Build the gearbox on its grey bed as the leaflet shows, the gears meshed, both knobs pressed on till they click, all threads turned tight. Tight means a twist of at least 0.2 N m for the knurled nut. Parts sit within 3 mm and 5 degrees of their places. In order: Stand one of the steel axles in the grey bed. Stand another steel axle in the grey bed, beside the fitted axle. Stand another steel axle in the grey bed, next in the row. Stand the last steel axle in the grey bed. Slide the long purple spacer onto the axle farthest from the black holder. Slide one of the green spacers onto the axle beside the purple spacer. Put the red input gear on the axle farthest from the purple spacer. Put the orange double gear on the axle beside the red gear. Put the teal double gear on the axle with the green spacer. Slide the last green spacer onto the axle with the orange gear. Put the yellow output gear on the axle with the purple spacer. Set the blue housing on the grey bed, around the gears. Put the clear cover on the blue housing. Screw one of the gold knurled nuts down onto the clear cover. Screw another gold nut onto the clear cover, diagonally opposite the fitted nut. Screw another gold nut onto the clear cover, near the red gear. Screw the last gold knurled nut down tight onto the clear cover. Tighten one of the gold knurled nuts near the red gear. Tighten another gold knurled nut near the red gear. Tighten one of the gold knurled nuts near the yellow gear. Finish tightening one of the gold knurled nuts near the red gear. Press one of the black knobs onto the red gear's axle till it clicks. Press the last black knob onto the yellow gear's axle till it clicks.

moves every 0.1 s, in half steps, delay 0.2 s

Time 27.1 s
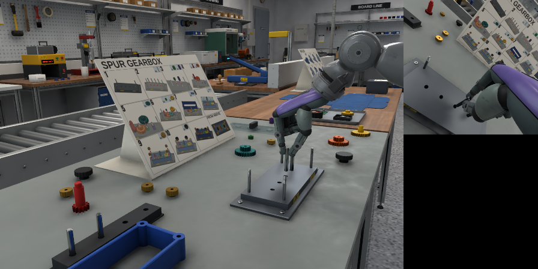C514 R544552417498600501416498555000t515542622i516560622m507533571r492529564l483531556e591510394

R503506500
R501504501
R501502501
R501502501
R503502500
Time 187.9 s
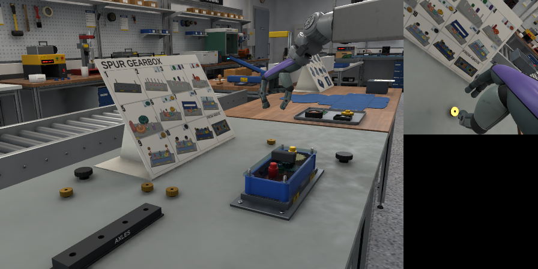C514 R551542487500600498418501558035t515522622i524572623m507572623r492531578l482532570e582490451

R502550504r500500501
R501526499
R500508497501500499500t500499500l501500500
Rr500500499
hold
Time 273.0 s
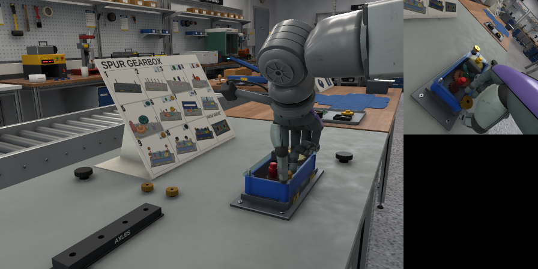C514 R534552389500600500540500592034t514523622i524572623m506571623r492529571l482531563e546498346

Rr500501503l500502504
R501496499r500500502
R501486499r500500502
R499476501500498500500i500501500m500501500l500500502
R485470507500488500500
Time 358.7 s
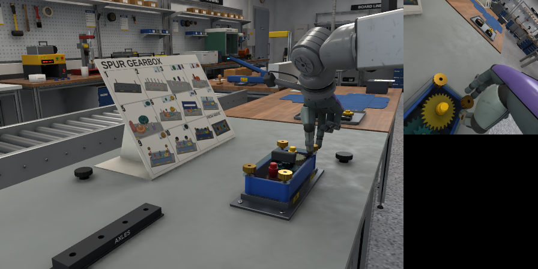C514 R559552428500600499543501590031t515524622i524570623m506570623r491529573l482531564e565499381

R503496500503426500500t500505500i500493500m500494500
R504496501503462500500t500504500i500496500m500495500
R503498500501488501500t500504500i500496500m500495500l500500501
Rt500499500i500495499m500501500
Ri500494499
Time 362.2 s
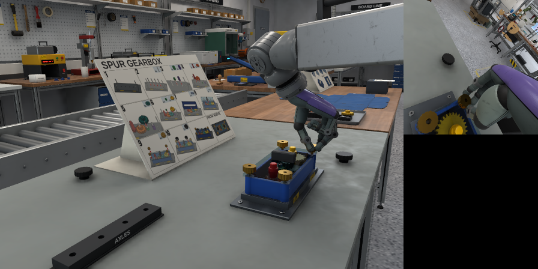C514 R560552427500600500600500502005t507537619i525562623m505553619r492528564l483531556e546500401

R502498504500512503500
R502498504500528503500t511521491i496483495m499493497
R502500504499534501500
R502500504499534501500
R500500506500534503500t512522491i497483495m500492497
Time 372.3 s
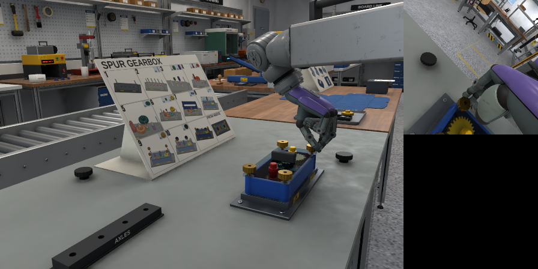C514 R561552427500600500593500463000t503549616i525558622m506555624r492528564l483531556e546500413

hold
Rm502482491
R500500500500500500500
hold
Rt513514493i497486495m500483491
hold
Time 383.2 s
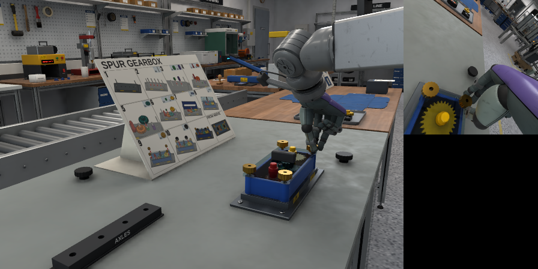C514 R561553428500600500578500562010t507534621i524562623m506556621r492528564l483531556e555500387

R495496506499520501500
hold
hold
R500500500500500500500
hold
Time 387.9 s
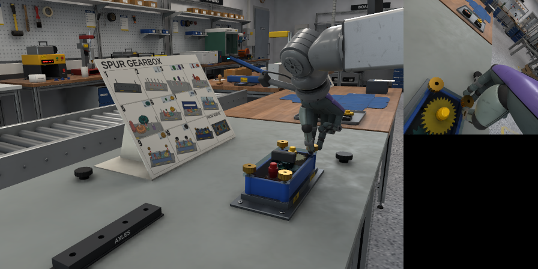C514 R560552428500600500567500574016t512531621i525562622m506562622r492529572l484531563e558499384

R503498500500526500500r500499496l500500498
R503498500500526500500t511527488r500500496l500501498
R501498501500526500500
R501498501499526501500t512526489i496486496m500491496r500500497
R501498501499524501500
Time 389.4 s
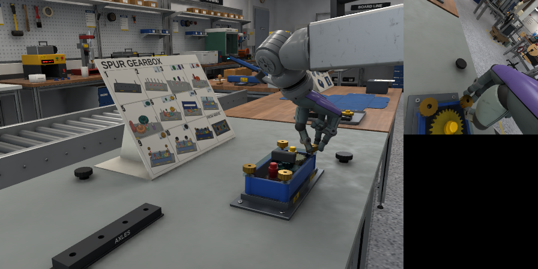C514 R560552428500600500595500531013t509533621i524563623m505559622r492529564l483531557e549500395

R499498507500510500500t518526488i498483495m500495498
R500498508499510501500
R500498508500516503500i497482494m500497499
R500498508501522501500
R500498508500526500500
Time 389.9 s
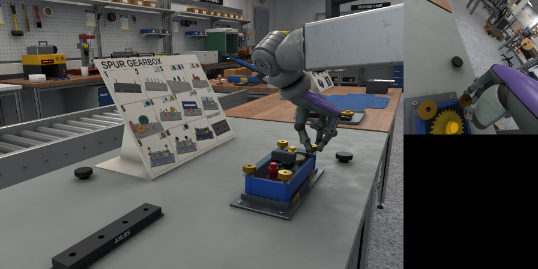C514 R560552427500600499597500523011t510534621i524563623m505556620r492529564l483531557e548500397

R500498508500524500500
R500498508501518501500
R500498508501514501500
R500498508500510500500
R502498510500510500500
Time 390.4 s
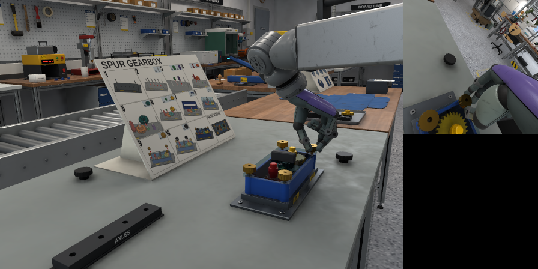C514 R560552427500600500600500504010t508535621i523563623m505556621r492529564l483531557e546500402

R502498510500510503500
R500498508500510503500
R500498508500508500500t510523490i499487497m500493497
R500498508500508500500
R502498507501510501500
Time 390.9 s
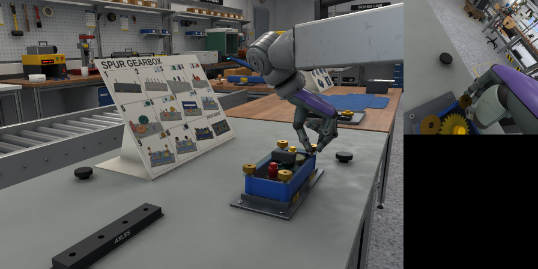C514 R560552427500600500600500495009t507535620i523563623m505556621r492529564l483531557e546500404

R502498507501510501500
R502498507500510500500
R502498507499510501500
R502498507500514503500
R502498507501520501500
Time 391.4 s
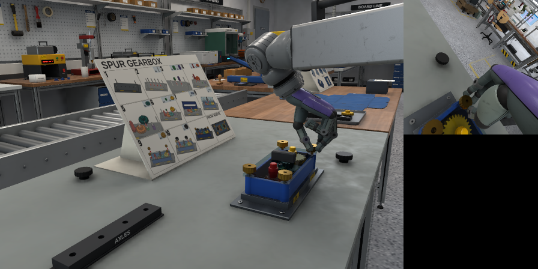C514 R560552427501600500599499487006t504537619i524561623m505556621r492529564l483531557e545500407

hold
R500498506499506501500
hold
hold
R501498501500500500500
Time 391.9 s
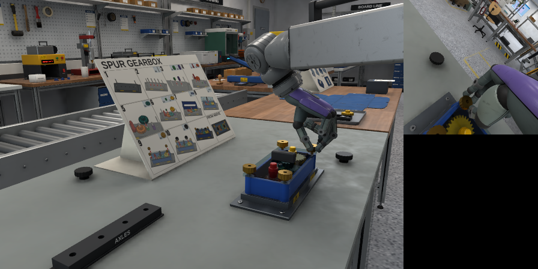C514 R560552427500600500597499476005t502539619i524560622m505557621r492529564l483531557e546500410

hold
R501500501
hold
R503498500500500500500
R501498501
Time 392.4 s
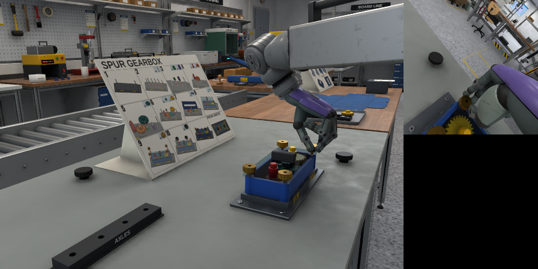C514 R560552427501600499597499475003t503540618i524560622m506555621r492529564l483531557e545500410

Rt514520491i497485495m500491496
Rt513520492
hold
R502498507500490503500t512516494i497488496m499495498r499500500l500500502
R500498511502478504500t510501499i499498499m500505500r500500504l501499505
R499498513502470504500t510486503i500508500m500516502r499501510l500499509
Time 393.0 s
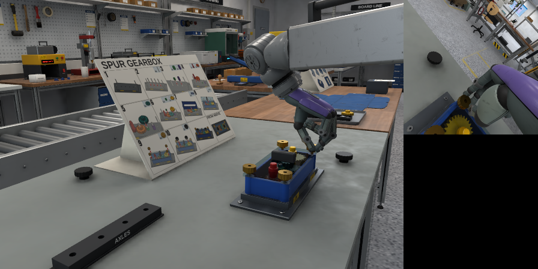C514 R560552426501600499597498475000t504542618i524560622m506553620r492529564l483531557e545500409

R500498511501466501500t510482503i500510500m501516502l499501512
R500498508501446501500t512482503i500509500m501517502l499502509
R501500501501416501500t509488501i500505500m500507501r500501503
R503498497501396501500t503496500i500501500m500502500r500501503
R503498497501390501500t499501500l501501502
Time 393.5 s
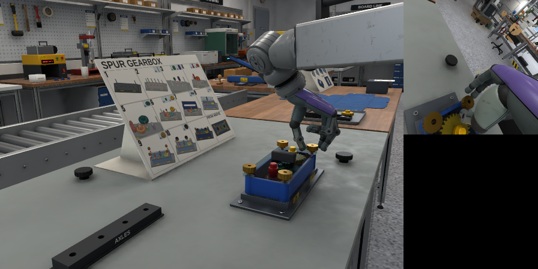C514 R560552429500600500599500513034t515523622i524572623m507572623r491530575l482531568e546499403

R503498497501390501500m500499500
R503498497501388501500
R500498497501388501500t499501500l500500501
R501498499503388503500
R503496500504418501500
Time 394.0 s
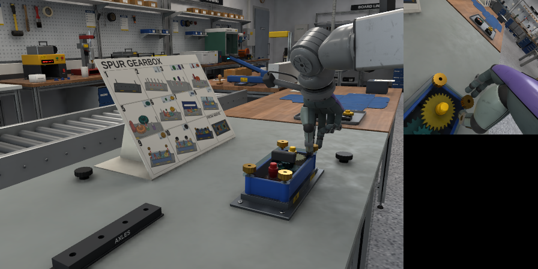C514 R560552428500600498543502590035t515522622i524572623m506572623r491531578l482532570e562499382

R504494498504462501500
hold
R501498499
Ri500502500
R501500501500502503500t500503500i500498500m500496500
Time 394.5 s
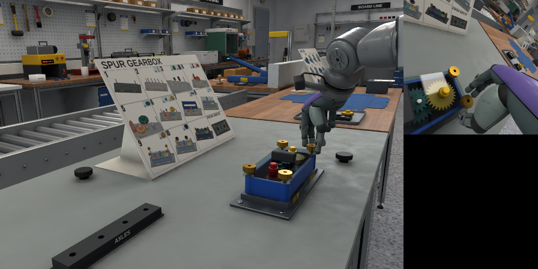C514 R560552428500600500496500600034t515523622i524572623m506572623r491531578l481532570e576499378

R501502501500504503500t500504500i500497500m500495500
R501502501500506500500t500504500m500495500
R501500499500506500500t500504500i500497500m500495500
R501498499500506500500t500504500i500497500m500495500
R501498499500506500500i500497500m500495500
Rt500499500i500497500m500495500
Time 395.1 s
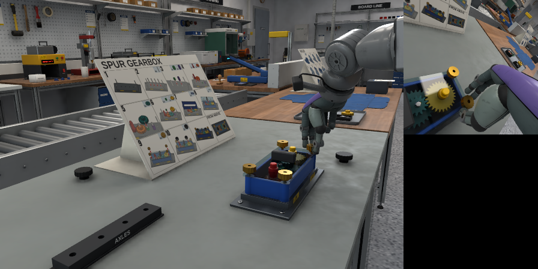C514 R560553428499600500500500600026t515527622i524569623m506566623r491531578l481532570e576499379

R500498500500504500500i500497500m500499500
R500498500500510500500i500497500
R501498499500516500500i500497500
R501498499500522500500i500497500
R501500499500528500500t501501500i500499500
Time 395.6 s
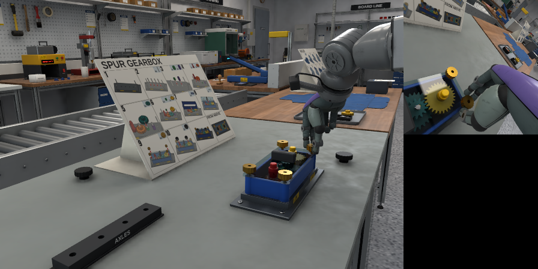C514 R560552428499600500506500600022t514527622i524565623m506563623r491531578l481532570e574499379

R501500499500530500500t501510498i499496499m500494498r500500498l501500499
R501500499500532500500t502519494i498492498m499489496r500499496l502499496
R500498500500532500500t503524491i498489497m499486494
R501498501500530500500r500499496l502499496
R503498500500528500500t505523491i499489497m499485494r500499496l502500496
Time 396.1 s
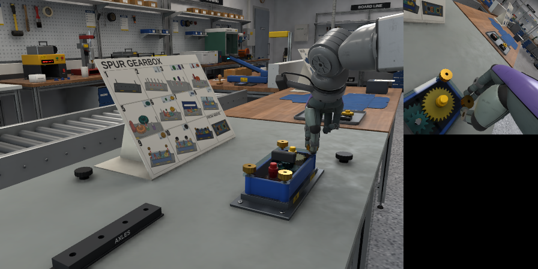C514 R560552428499600500530500595018t514529621i524562623m507563623r491531577l482532569e568499379

R501498499499526499500r500499496l501500496
R501498499499526499500t506523491i498490497r500499496l501499496
R503498500500526500500r500499496l501499496
R503498500500526500500r500499496
R503498500500526500500t508523491r500499496l500500498
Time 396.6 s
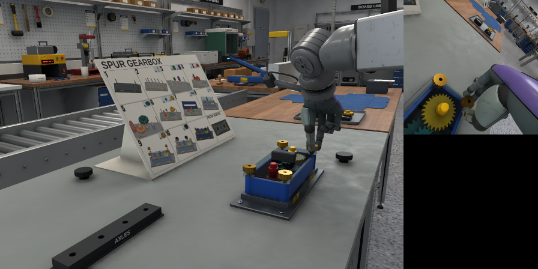C514 R560553428499600500554501584015t512531621i525561622m505561623r492529571l483531562e562499382

R501498499500526500500t509523491r500499496
R501498499500526500500
R503498497499526499500t511523491m500486493r500500497l500501499
R504498498499526499500
R504498498499522501500
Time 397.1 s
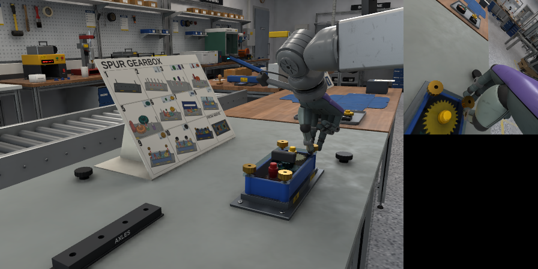C514 R559553429499600501572500569015t509531621i524560622m505562623r492528567l483530558e557500385

R503498497499516501500t513523491m500485493r500501498
R503498497500512500500
R503498497500510500500
R501498499500508500500
R500498500500510500500t513523490i497489497r500500498l501500500
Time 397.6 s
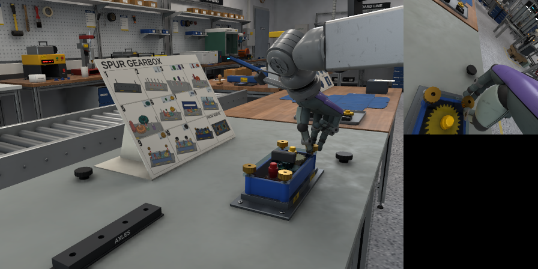C514 R560553428499600500583501556016t510531621i524561622m507562623r492528565l483531557e553500389

R500498500500514500500
R500498500499520501500t514524490m497484493
R500498500499520501500
R500498503500516500500
R500498503500512500500t515524490i498487496m500488494
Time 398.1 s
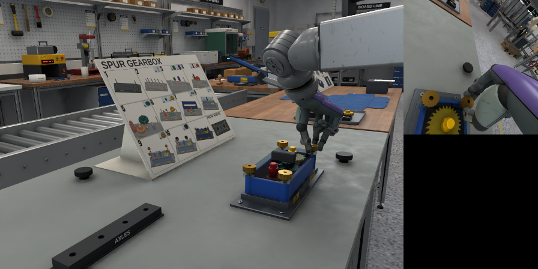C514 R560552428499600500588501547016t511531621i523562623m507561623r492528564l483531556e552500391

R500498503500510500500
R500498503500510500500
R497498503500510500500
R497498503499510501500
R499498504499510501500
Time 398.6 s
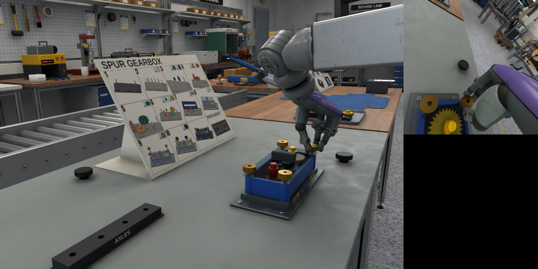C514 R560552428500600500593500537015t510531621i523562623m506559622r492528564l483531556e550500393

R500498503501510501500
R500498503501510501500
R499498504500510500500
R500498500500500500500
hold
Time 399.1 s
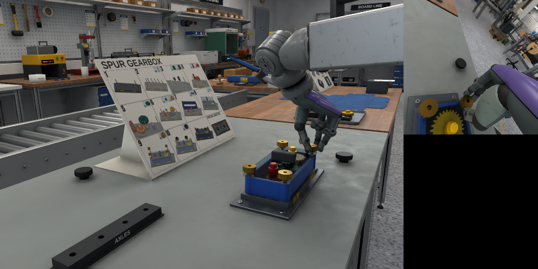C514 R560552428499600500596501530015t510531621i524562623m506560623r492528564l483531556e549500395

hold
R501498501
hold
Rt513523490m499489495
R500496503500494500500t508511497i499493499m499495498r500500499
R499494504500480500500t501500500i500501500m501500500r500499500
R500494503500466500500t500499500m501501500r499500500
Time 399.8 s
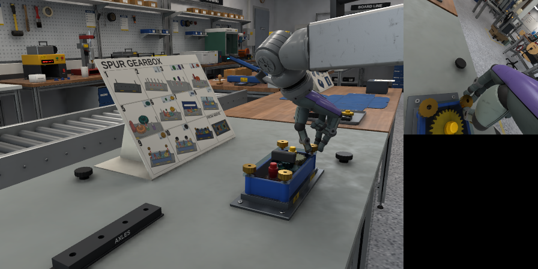C514 R560552428499600500595501530014t510531621i524562623m506559622r492528564l483531556e549500395

R500494503500458500500i500501500r500500499
R500496503500466500500t501500500i500502500m500500499r500501500
R501498501501482501500t501499500i500504500m500500499
Rt501495500i500505500m500504499r500500501l500500502
Rt504492500i500508500m500510500r499501505l500499505
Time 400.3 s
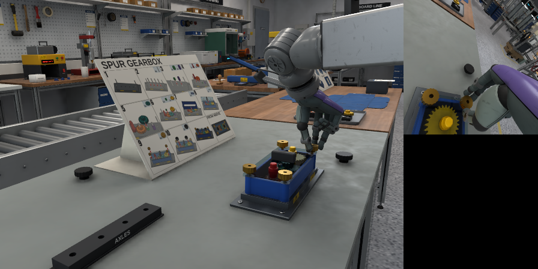C514 R560552428500600499584500555020t510529621i524564623m507563623r493528565l483531556e553499389

Rt504494500i500505500m499511500r499501506l499501507
Rt503498500m500506500l500500507
Rm500501500r500501503l499502508
R501490499r500501503l500501506
R501478499t501501501r500501503l500501505
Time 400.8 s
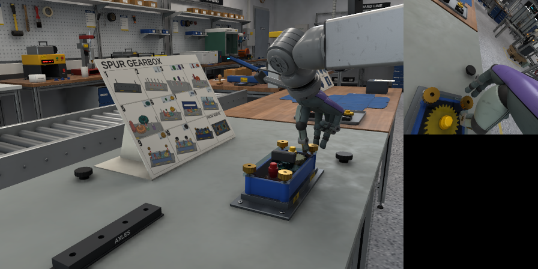C514 R560552428499600500582500557036t514522621i524572623m506573623r492530571l482531563e553499389

R491470492500494500500r499501503l500501504
R478466482500482500500r499501503
R464470471500472500500
R457478464500466500500r500500501
R455486463500464500500
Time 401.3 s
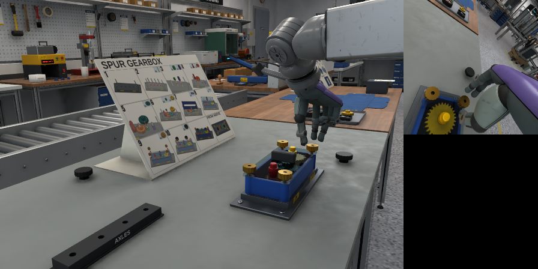C514 R557546427500600500579500561034t515523622i524572623m506572623r491531577l481532570e553494386

R457490464500464500500
R459494467500464500500
R461496469500462500500
R462496470500462500500
R462498470500464503500
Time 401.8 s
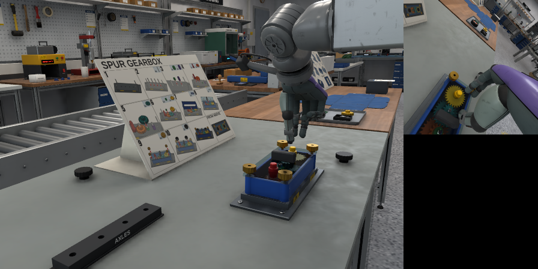C514 R545543417501600500555500584034t515523622i524572623m506572623r491532578l481532570e549492373

R461500469500464503500
R462500467499464501500
R461502469500462500500
R459504467501464501500
R458508466500464503500
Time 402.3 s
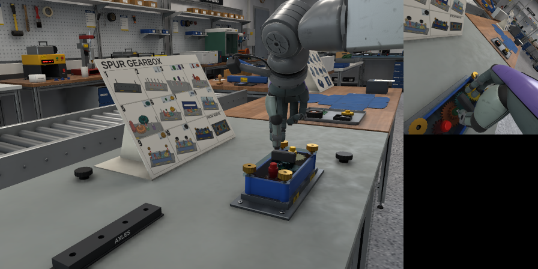C514 R534543409501600500523500597034t515523622i524572623m506572623r491532578l481532570e549492363

R457510464499464501500
R459518467499468501500
R468526473499474501500
R480530484500482500500
R493530493
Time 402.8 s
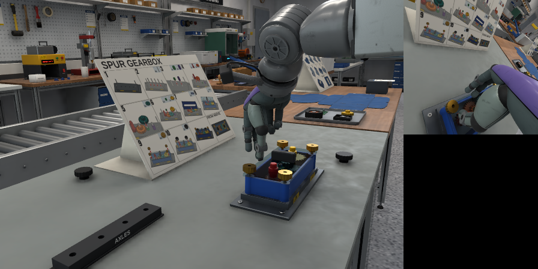C514 R522546400501600500490500600034t515523622i524572623m506572623r491532578l481532570e547494355

R501520499
R504506501
hold
hold
R504498498499502501500t500502500i500498500
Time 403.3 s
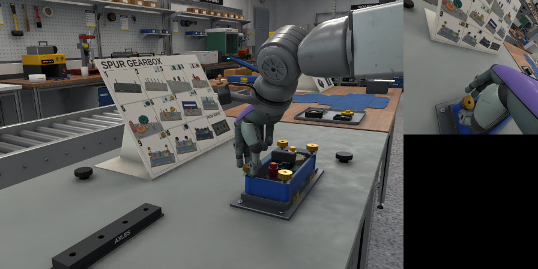C514 R520552398501600500482500598034t515523622i524572623m506572623r491532578l481532570e546499354

R506498500499506501500t500505500i500494500m500496500
R506498500501506501500t500506500i500493500
R503498500501506501500t500506499i500493499m500495500
R501498499500506500500t500503499i500493499m500495500
R501498501500506500500t500500499i500494499m500495500
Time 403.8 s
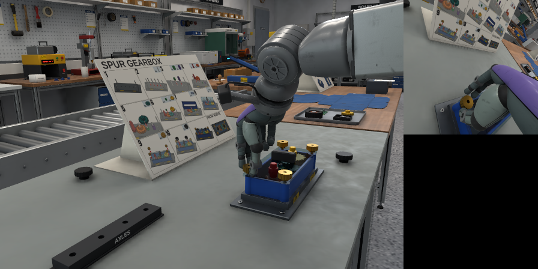C514 R520552398500600500485500599026t515527622i524567623m506570623r491532578l481532570e546499354

R501498501500506500500i500501500m500495500
R503498500500506500500m500495500
R501498499500510500500t501500500m500495500
R501498499500516500500m500495500
R501498499500524500500t501505499i499499500m500498499
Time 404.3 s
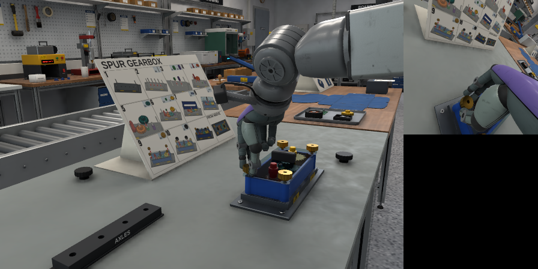C514 R520552398500600500491500600021t514527622i524564623m506562623r491532578l481532570e545499354

R501498499500530500500t502514496i499494499m499494497r500499496l501500498
R501500499500532500500t503522492i498489497m499490494l502499496
R501498501500532500500t503524491i499489497m499487494r500499496
R501498501500530500500t504524491i498489497m500487494r500499496l502500496
R501498501500530500500r500499496l502500496
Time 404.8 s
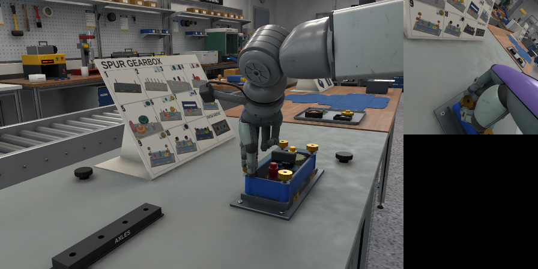C514 R520552398500600500513500599018t514529621i523562622m506561623r491531576l482532568e539499353

R501498501500528500500t506524491m499488495r500499496l501500496
R501498501500526500500t507520493i499492498m499489496r500499496l501499496
R503498500500526500500t507518494i499494499m499490496r500499496l501499496
R503498500500526500500t508520493i499493498m499489495r500499496l501500496
R503498500499526499500t509522492i498492498m499487494r500499496
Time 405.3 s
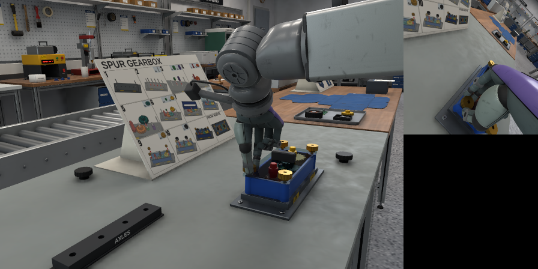C514 R520552398500600500539500592016t511530621i524561622m506561623r492529571l483531562e532499355

R503498500499526499500t510524490i498491497r500500496
R503498500500526500500m499486494r500500496l500500499
R503498500500526500500
R503498500499520501500
R503498500499512501500t512523490r500501497
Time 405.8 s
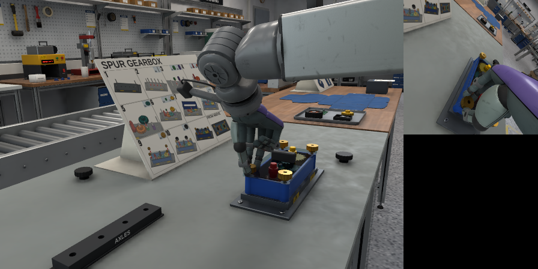C514 R520552398500600500559500581016t510530621i524560622m506561623r492529566l483531557e526500358

R501498501500510500500
R500498503500510500500t512523491i497489497m500489495
R500498503500508500500
R500498503500510500500
R500498503500516500500
